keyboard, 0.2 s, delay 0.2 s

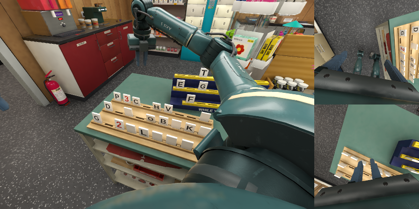R -75 238 569, -11 98 14, 95 6 32, 22. L -363 166 149, 0 100 0, 73 0 68, 110. Base. Head -43 41. Camera 473, 0 66 75, 100 0 0

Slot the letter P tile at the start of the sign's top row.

R> a46 f33 s7 i1 q17 j1
